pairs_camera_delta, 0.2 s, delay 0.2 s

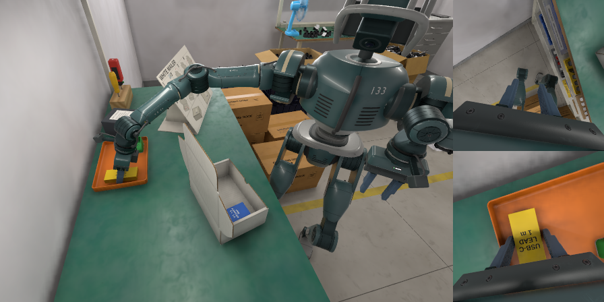R -385 83 814, -36 74 56, -18 -65 74, 58. L 385 104 577, -3 74 67, -90 -31 32, 40. Base. Camera 632, 3 -75 -66

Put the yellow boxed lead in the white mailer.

R: position x=+0 y=+0 z=+0 rotation rx=+0.0 ry=-0.1 rz=+0.0 grip=-5 | base forward=+0 left=+0 turn_left=+0.0
